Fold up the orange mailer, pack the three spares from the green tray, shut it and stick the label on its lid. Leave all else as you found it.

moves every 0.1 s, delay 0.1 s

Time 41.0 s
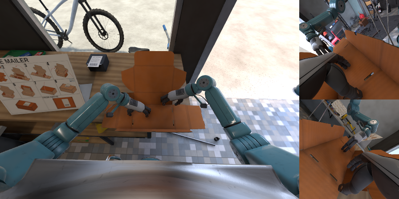C557 R530638333486599510401486499056t515511624i521582625m504583625e584599266 L485643317501600501400501501078t515501624i521408625m504407624e417599265 E501557

Li500499500
Lt500498501
hold
hold
hold
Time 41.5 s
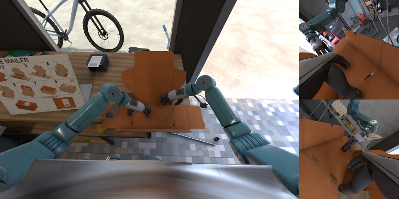C557 R530638333486599510401486499056t515511624i521582625m504582625e584599266 L485643317501600501400501501078t515501624i521408625m504407625e417599265 E501557

R512494492499500500500
R525487485497499500500
R535488487494499500500
R540494492491500500500e517493498
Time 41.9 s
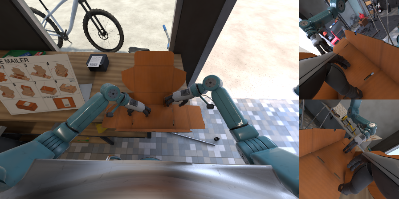C557 R539634329486599506401486498056t515511624i521582625m504582625e590597263 L485643317501600501400501501078t515501624i521408625m504407625e417599265 E501557

R547502492493500500500
R552508485496500501500
R547512469499500501500
R538514453502500501500
